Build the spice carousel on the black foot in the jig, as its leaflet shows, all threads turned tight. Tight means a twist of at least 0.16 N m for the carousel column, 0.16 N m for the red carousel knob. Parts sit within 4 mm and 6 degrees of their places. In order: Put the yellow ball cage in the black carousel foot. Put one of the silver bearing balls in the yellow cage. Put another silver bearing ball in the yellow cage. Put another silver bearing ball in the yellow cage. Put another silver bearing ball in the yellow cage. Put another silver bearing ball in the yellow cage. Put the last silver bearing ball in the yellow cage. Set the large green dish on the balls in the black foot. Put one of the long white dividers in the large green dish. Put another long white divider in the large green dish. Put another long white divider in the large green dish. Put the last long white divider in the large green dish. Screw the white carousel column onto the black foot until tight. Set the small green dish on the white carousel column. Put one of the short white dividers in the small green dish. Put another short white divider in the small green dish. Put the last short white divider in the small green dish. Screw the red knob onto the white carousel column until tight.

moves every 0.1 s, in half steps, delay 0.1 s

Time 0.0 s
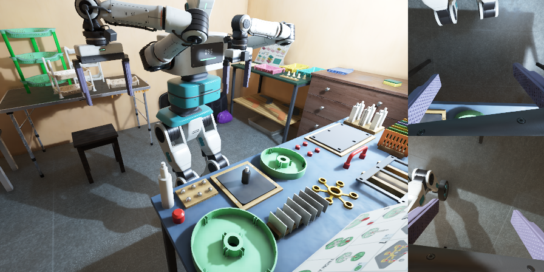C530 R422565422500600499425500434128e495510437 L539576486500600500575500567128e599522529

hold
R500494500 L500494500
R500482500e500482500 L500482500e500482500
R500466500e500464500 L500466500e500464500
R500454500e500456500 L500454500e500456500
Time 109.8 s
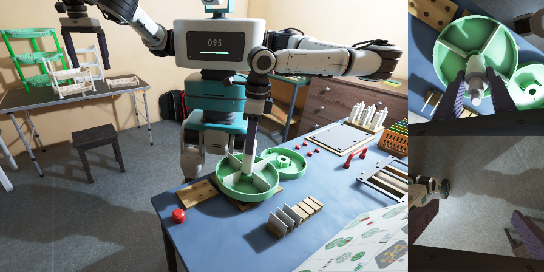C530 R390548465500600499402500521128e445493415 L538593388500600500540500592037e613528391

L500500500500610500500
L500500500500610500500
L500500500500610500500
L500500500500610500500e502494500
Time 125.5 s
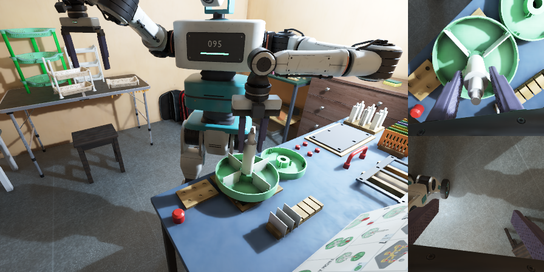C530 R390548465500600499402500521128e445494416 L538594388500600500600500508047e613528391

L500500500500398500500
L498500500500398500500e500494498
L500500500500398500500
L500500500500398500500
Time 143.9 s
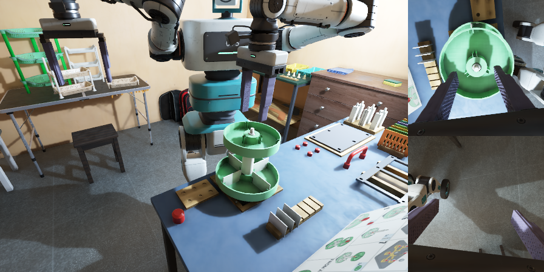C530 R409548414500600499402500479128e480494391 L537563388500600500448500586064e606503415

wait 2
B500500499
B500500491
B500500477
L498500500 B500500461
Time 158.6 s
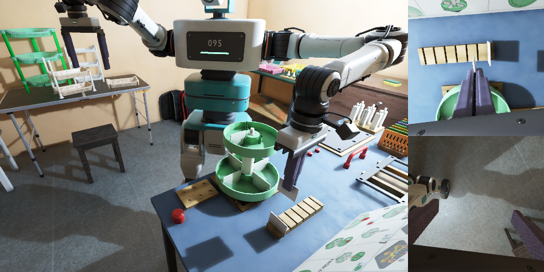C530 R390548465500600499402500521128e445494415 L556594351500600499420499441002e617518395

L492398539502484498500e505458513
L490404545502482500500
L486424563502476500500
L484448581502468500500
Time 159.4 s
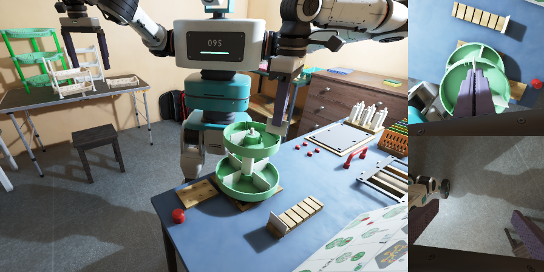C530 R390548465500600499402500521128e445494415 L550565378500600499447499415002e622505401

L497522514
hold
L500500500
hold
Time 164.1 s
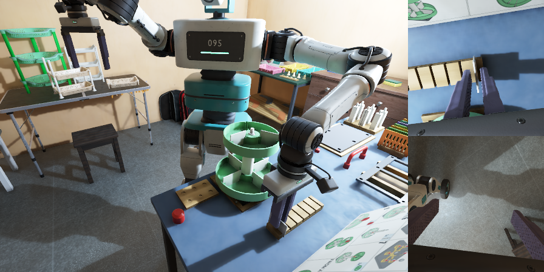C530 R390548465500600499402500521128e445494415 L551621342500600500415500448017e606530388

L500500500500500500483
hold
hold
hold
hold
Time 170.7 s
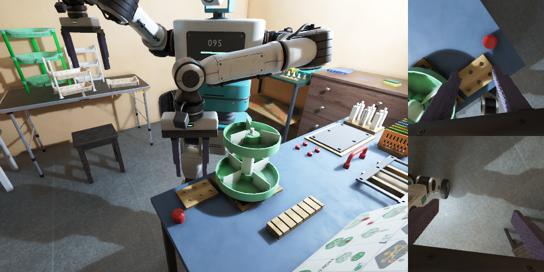C530 R390548465499600499402500521128e446493415 L492598361500600501400500498058e565519383

L458584460
L467568467
L478548478
L489524489
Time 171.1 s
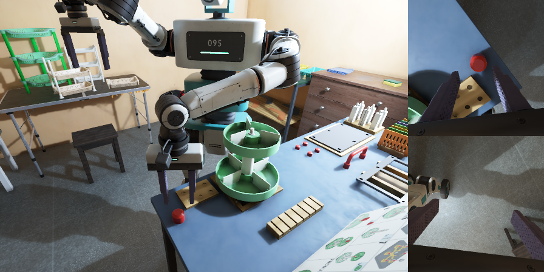C530 R390548465500600499402500521128e446493415 L484614353500600501400500498058e550531386

L496508496
hold
hold
L500518498
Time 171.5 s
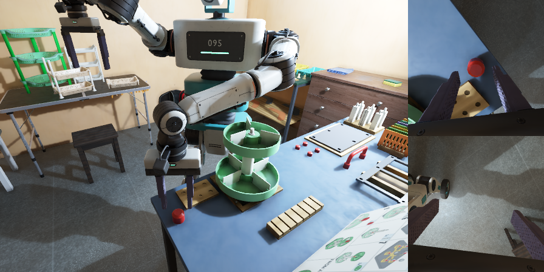C530 R390548465500600499402500521128e445493415 L483616352500600500400500498058e548533387

L498538498
L498546498
L500542500
L502526500
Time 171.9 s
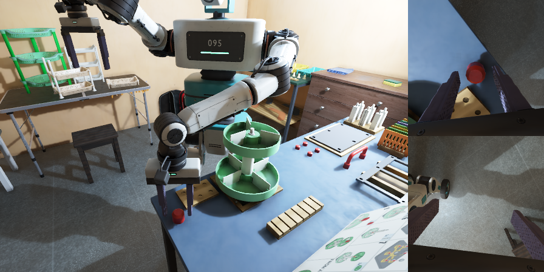C530 R390548465500600499402500521128e445493415 L483624352500600500400500498058e546537388

hold
hold
L498500500500500500467
hold
hold
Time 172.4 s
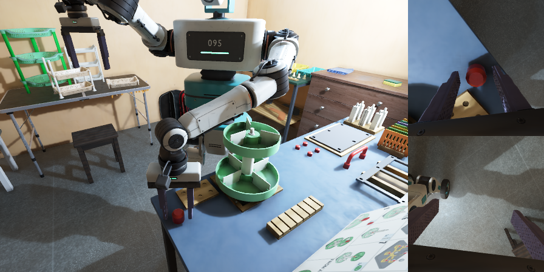C530 R390548465500600499402500521128e445493415 L483626352500600500400500498058e546539389

hold
hold
hold
hold
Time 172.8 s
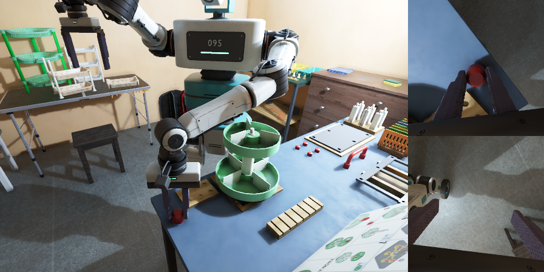C530 R390548465500600499402500521128e445493415 L483626352500600500400500498035e545539389

hold
L502482500
L504460502500498500500
L513436509500492500500
L527420517500486498500
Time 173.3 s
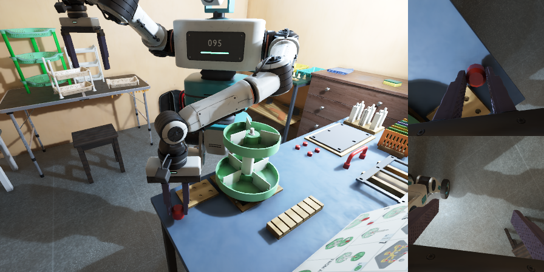C530 R390548465500600499402500521128e445493415 L484620352500600500400500496035e547536388

L540414524500480498500
L547414533502474500500
L551414535502472500500e571434491
L553416535502472498500e563440496
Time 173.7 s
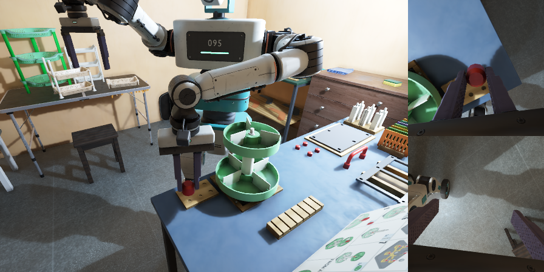C530 R390548465500600499402500521128e445493415 L492601358499600499402499480035e561524383

L551416535502472498500e560446502
L551416533504472498500
L551416533502472498500
L553416535502472500500
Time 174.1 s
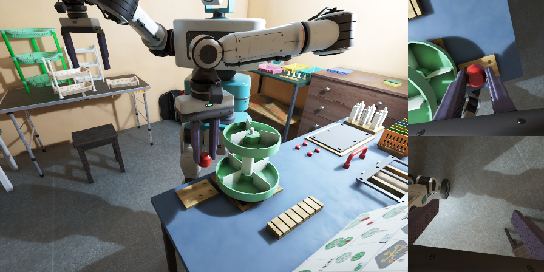C530 R390548465500600499402500521128e445493415 L504583365500600499409499460035e575511383

L557424538502470500500
L560436540502468498500
L562452542502466498500
L566468543502464498500
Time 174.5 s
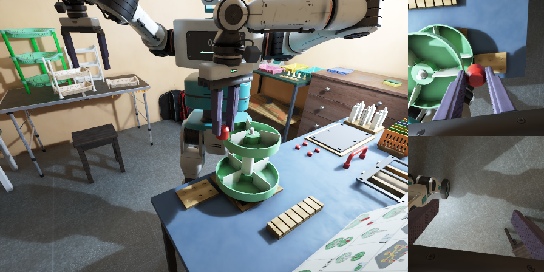C530 R390548465500600499402500521128e445493415 L516567374499600498420499440035e589502387

L566484543502464498500
L566494543502464500500
L564500542502464500500
L558504540502468498500
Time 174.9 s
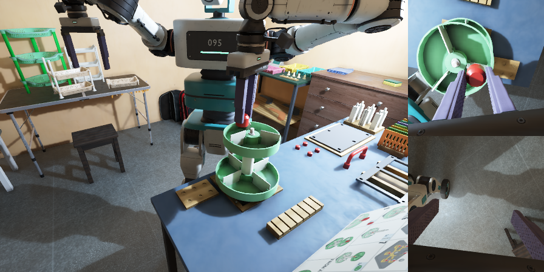C530 R390548465500600499402500521128e445493415 L531564383499600498440498420035e604499393

L539516528502478498500
L521524514502488498500e519504510
L508518505
L502506500
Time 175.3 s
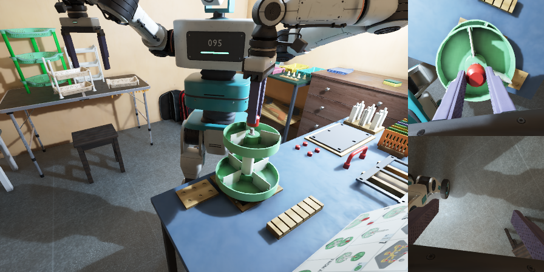C530 R390548465500600499402500521128e445493415 L538568388500600499452500412035e613500397

hold
hold
L500506500
L500512500
L500516500
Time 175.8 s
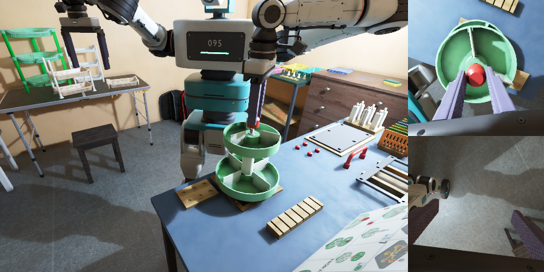C530 R390548465500600499402500521128e445493415 L538569388500600500452500412035e613500397

L500518498
L500518500
L500516500
L500510500
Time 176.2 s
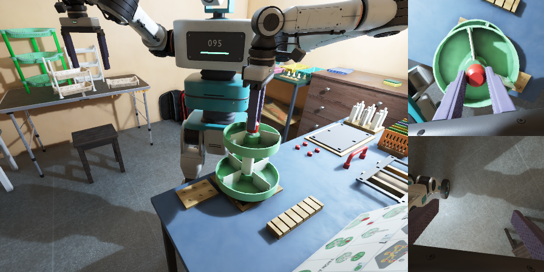C530 R390548465500600499402500521128e445493415 L538573388500600500452500412035e613502396

hold
hold
L500504498502544500500
L500504498502588500500
L500504500500602500500
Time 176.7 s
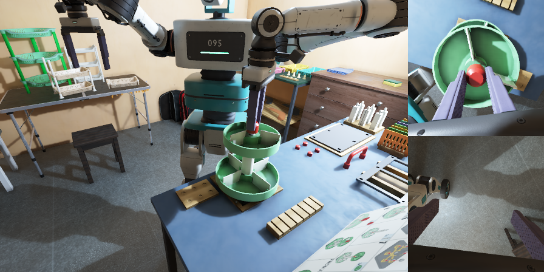C530 R390548465500600499402500521128e445493415 L538573388500600500441500420035e613503396

L498504500500604500500e498510496
L498504500500604500500
L498504500500604500500
L498504500500604500500
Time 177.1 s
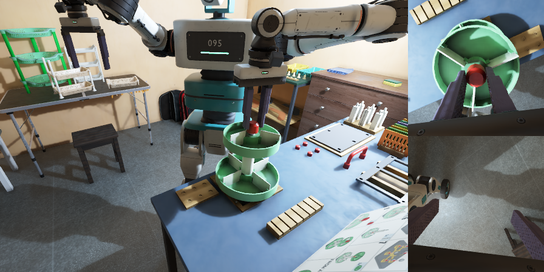C530 R390548465500600499402500521128e445493415 L538573388500600500401500484035e613505395

L498504500500604500500
L498504502500606500500e498510496
L498504502500606500500
L498504502500604500500
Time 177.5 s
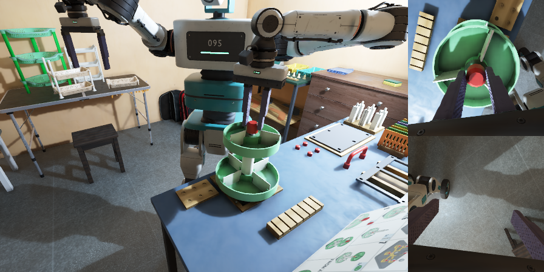C530 R390548465500600499402500521128e445493415 L537573388500600500419500559035e613509394

L500504502500604500500
L500504502500606500500e498508498
L500504502500606500500
L500504502500604500500
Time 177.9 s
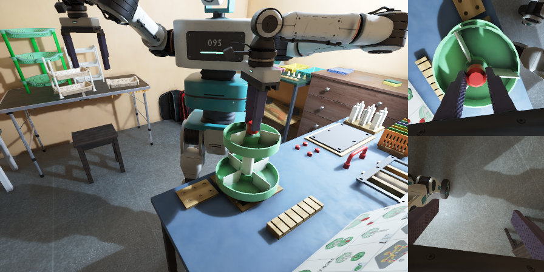C530 R390548465500600499402500521128e445493415 L537573388500600500486500599035e612511393

L500504502500604500500
L500504502498606500500
L500504502498606500500e500508498
L500504502500604500500
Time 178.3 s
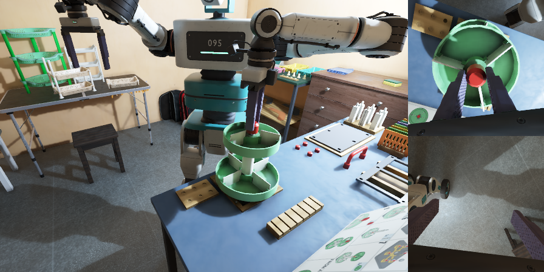C530 R390548465500600499402500521128e445493415 L537573389500600500560500580035e612514392

L502502502500604502500
L502502500500606502500
L500502500500606500500
L500502500500604502500e502510500
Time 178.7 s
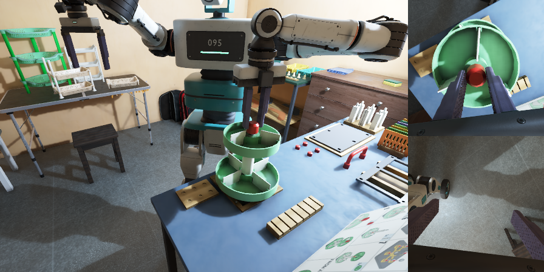C530 R390548465500600499402500521128e445493415 L538573389500600500599500513035e612516392

L502502500500604502500
L500502500500604500500
L500502500500604500500e504506500
L500502500500606502500
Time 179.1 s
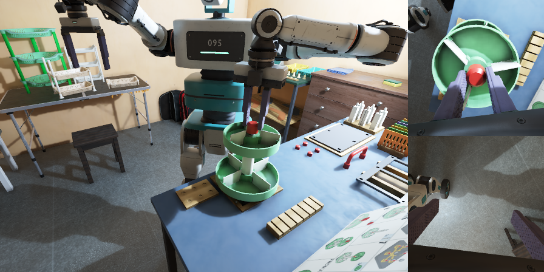C530 R390548465500600499402500521128e445493415 L538573389500600500579499439035e612519391

L500502500500598500510
L500502500502560500500
L500502500502522500500
hold
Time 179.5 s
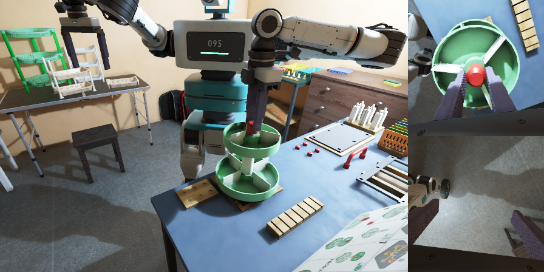C530 R390548465500600499402500521128e445493415 L538573388500600500526500403035e612520391

hold
hold
hold
hold
L500500500500452500500
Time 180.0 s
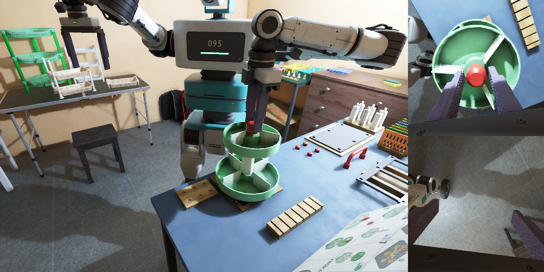C530 R390548465500600499402500521128e445493415 L538574389500600500524500403045e612520391

L500500500500406500500
L500500500500392500500e502488502
L498500500500392500500
L498500500500390500500
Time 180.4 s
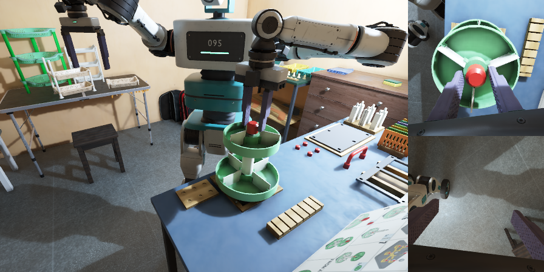C530 R390548465500600499402500521128e445493415 L538574388500600500579500438045e612519392

L500500500500390500500e506484505
L500500498500392500500
L500500500500392500500
L498500500500390500500
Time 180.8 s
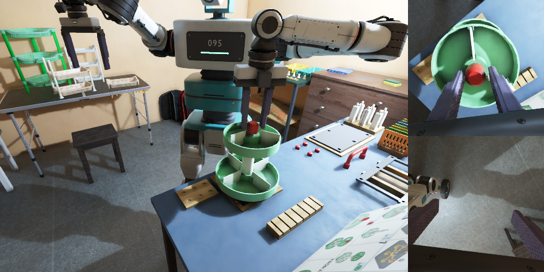C530 R390548465500600499402500521128e445493415 L538574388500600500599500517045e612516392

L498500500500390500500
L500500500500392500500e506484505
L500500500500392502500
L500500500500390500500
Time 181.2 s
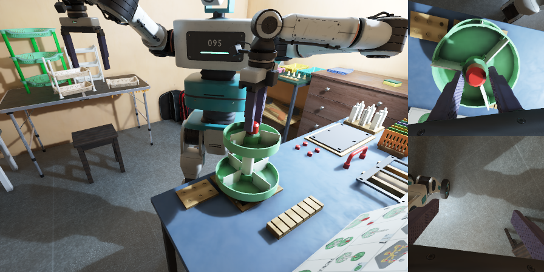C530 R390548465500600499402500521128e445493415 L538574388500600500554500584045e612514392

L500500500500390500500
L498500500500392500500
L500500500500392500500e502484504
L500498500500390500500
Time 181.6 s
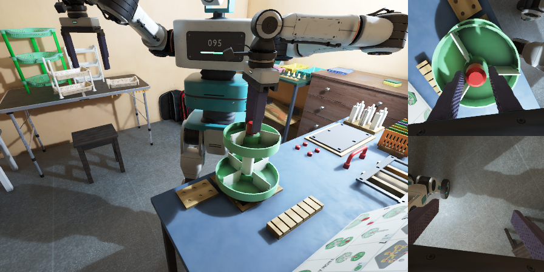C530 R390548465500600499402500521128e445493415 L538574388500600500473500596045e613512393

L500500500500390500500
L500500500500392500500
L500500500500392500500e503482506
L500500500500390500500
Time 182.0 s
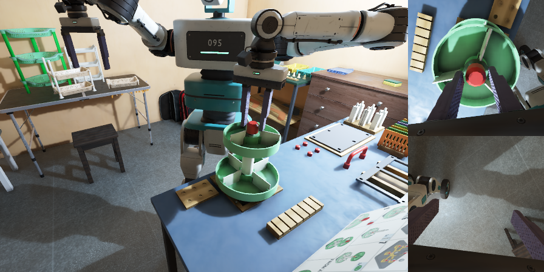C530 R390548465500600499402500521128e445493415 L538574388500600500411500545045e613509394

L500500500500390500500
L500500500500392500500
L500500500500392500500
L500500500500390500500e497482506
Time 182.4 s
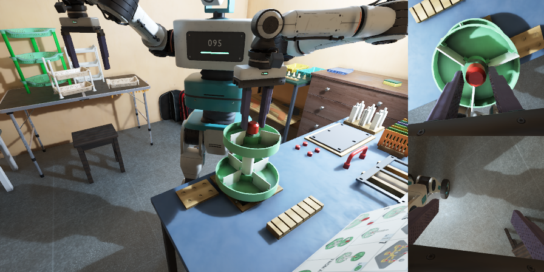C530 R390548465500600499402500521128e445493415 L538574388500600500407500464045e613506395

L500500500500398500500
L500500500500438500500
hold
L500500500500496500500
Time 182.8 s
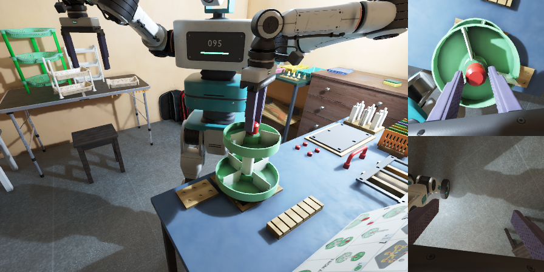C530 R390548465500600499402500521128e445493415 L538574388500600500443499418045e613503396

L500500500500500500481
hold
hold
hold
